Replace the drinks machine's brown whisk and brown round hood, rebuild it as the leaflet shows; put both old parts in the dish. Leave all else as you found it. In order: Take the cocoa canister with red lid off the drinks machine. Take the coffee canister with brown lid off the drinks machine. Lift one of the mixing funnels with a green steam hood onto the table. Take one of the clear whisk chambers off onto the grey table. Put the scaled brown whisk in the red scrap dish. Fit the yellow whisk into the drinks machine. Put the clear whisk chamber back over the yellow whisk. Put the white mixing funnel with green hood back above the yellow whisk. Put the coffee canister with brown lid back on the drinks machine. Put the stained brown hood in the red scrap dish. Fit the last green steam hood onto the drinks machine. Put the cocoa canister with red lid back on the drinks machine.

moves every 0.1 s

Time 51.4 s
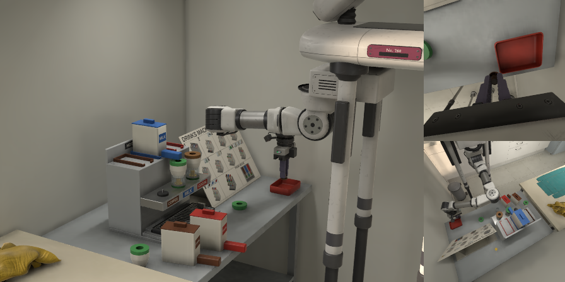C516 R569691806500600500548500588014e506618745

R521523531
R512520519
R505513508
hold
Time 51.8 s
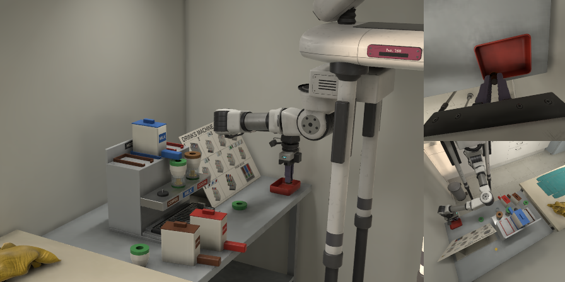C516 R575699816501600501548499588014e513623754

hold
R499500500500500501500
hold
hold
R498505502
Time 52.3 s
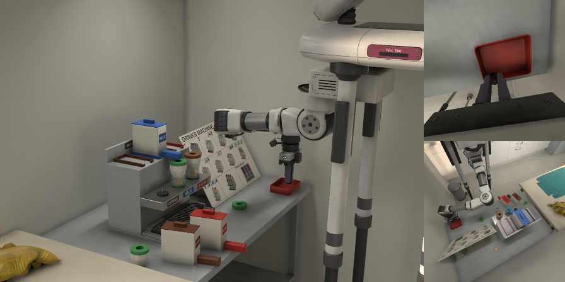C516 R575699816500600501548500588014e513623754

R496512503499500500500
R497517502e502512499
R499518501
R500517500
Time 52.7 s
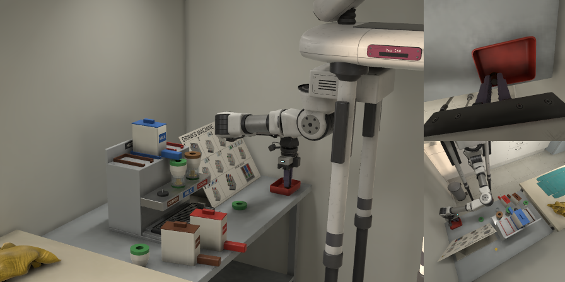C516 R574705817500600500548500588014e514626754

R500514500500500500510
R500509499500500500506
hold
hold
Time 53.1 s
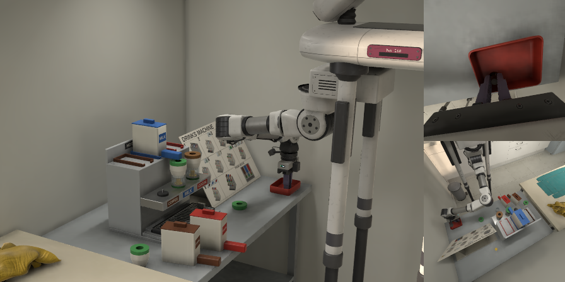C516 R574709816500600500548501588016e514628754

hold
hold
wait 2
R500489501
R499478500
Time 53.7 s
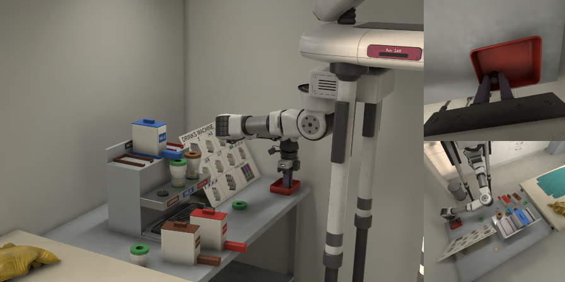C516 R574706817500600499548501588020e514628754

R493470495
R486470489500499499500
R474468481500497500500
R466466474500495500514
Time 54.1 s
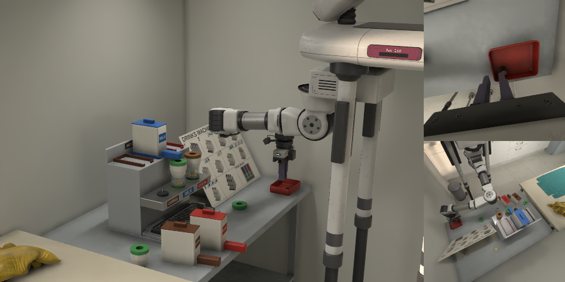C516 R569695812500600500547500588020e508620748

R460466469500491500500
R458468468500488500500e472484450
R457471468500486500500
R457473468500485500500
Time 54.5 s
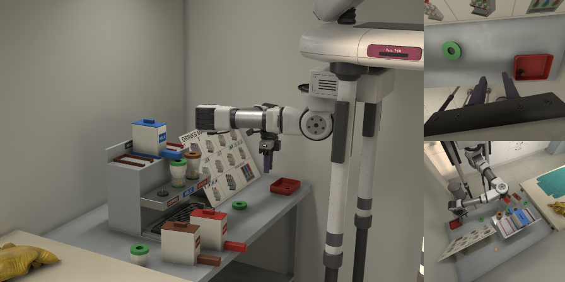C516 R551681797500600500531500595034e498613729

R456475468500485500500
R455476467499486500500
R454478467499488500500
R454480467499491500500
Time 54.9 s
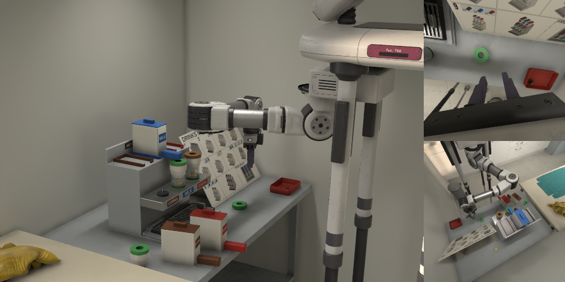C516 R533672784500600500513500599034e493607707

R455484467500495500500e498492445
R458489469500498500500e501497451
R468498477
R479503486
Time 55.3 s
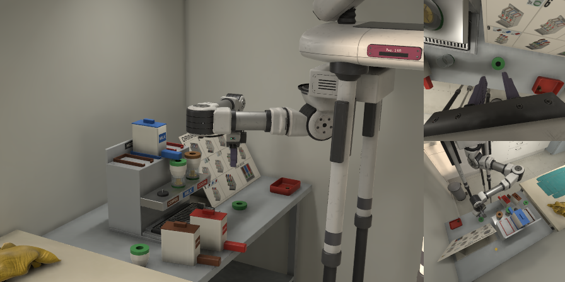C516 R519669773500600500510500600034e493604688

R491506494
R496503498
hold
R500500500
hold
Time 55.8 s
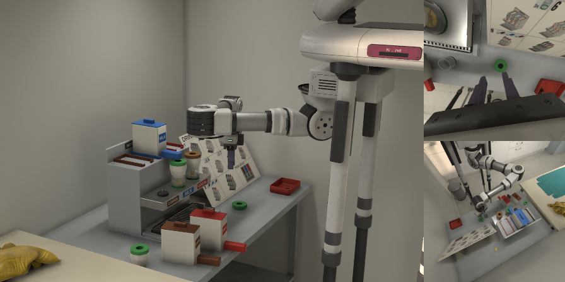C516 R517670772500600500510500600034e493605685

B502498497
B511491487
B523481472
B534471458
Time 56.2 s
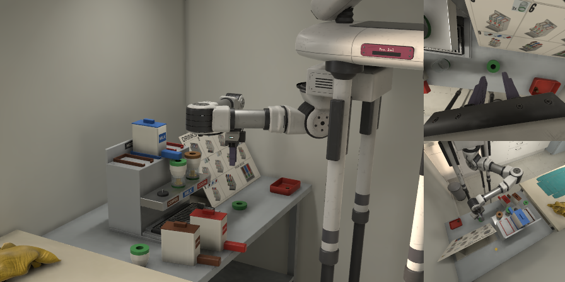C516 R519669783500600500515500599034e492605695

B542464449
B546460444
B546460443
B542463447
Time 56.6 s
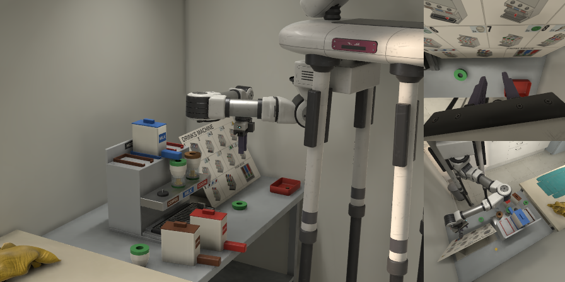C516 R529670818500600500528500596034e490605738

B535470456
B525479469
B513489484
hold
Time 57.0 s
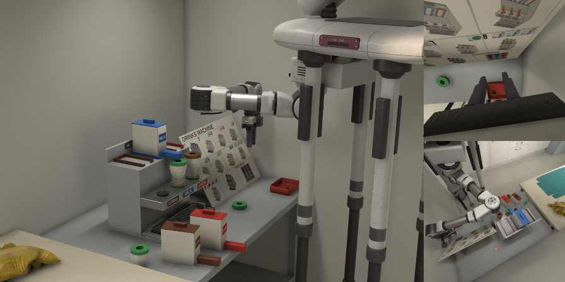C516 R539670842500600500537500593034e492605765

hold
hold
hold
hold
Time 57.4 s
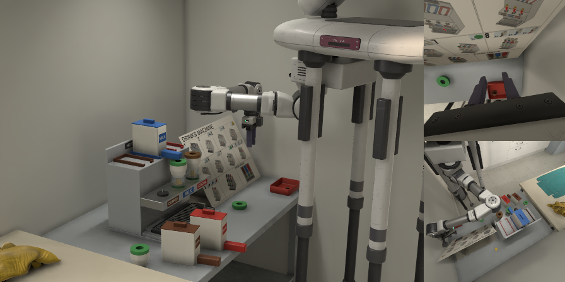C516 R538670841500600500537500593034e492605764

hold
hold
R495489499
R489477498
R479464497500499500500
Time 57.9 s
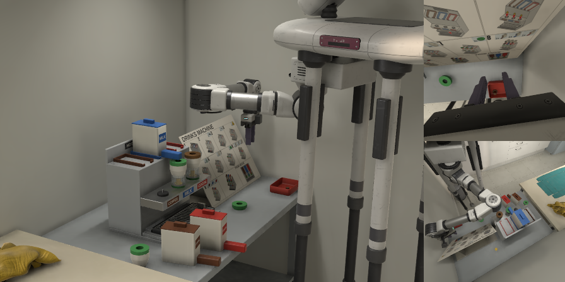C516 R537666841500600500537500593034e492603763

R473458496500497500500
R466455495500494500500
R461457493500490500500
R457462491500486500500
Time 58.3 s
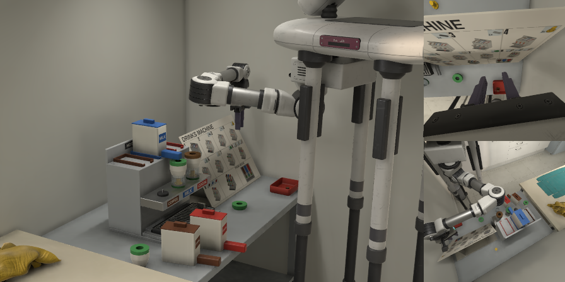C516 R524648838500600500530500595034e492594754

R454468491500483500500
R453476491500481500500
R453483490499480500500
R453489489499480500500
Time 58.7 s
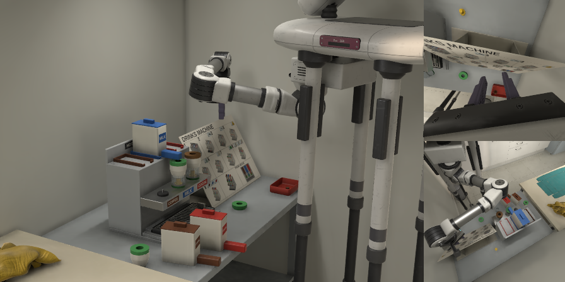C516 R506638834500600500505500600034e493590746

R453493488500480501500
R454499488500481501500
R453504487500481500500
R452511487499481500500
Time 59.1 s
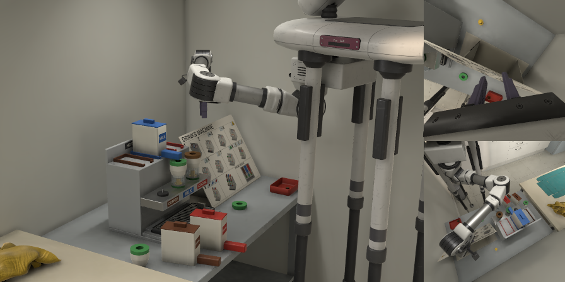C516 R487636829500600500478500598034e494589740

R450516486500480500500
R450521485500482501500
R451525484500485501500
R454530485500489501500
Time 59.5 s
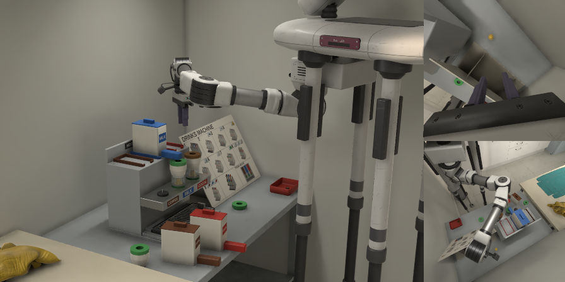C516 R468644823500600500455500589034e493593737

R457535486500493500500
R461540487
R466544488500499501500
R477545492
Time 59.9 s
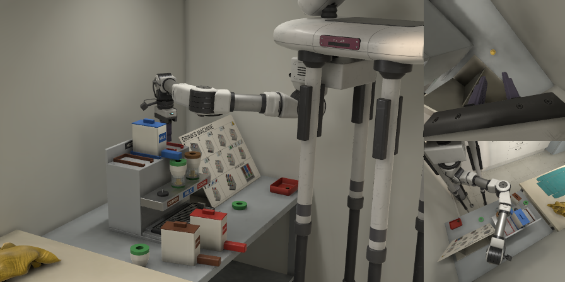C516 R451659817501600500449500586034e492601737

R487546495
R496549499
R499554500
R501556501e501531504
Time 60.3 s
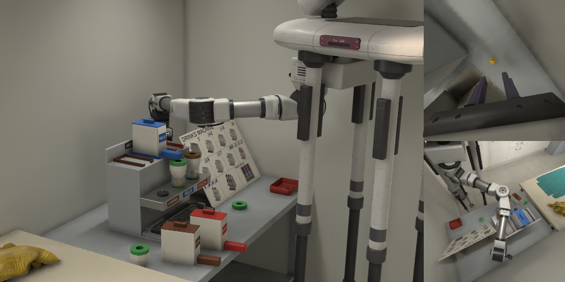C516 R448679816500600500449500586034e492611738

R501554500e502530504
R501544500e502525505
R501531500
R500516500500500500500
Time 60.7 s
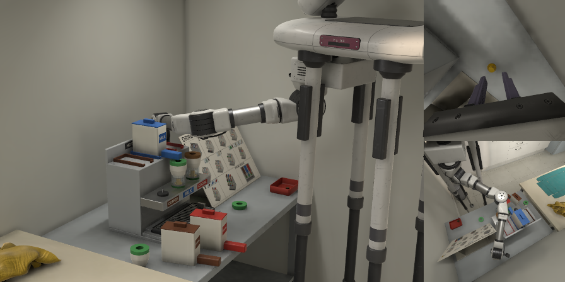C516 R448696816500600500449500586034e493621740

hold
hold
hold
hold
hold
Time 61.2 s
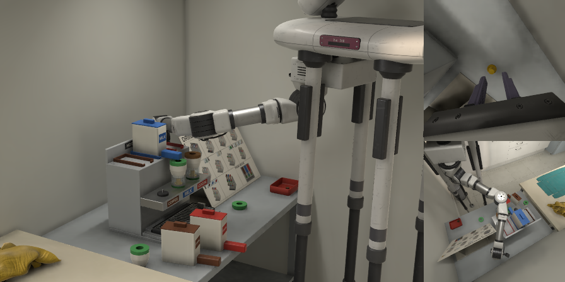C516 R448698816500600500449500586034e493622740

Re497486504
Re495471508
Re495461511
Re496463513
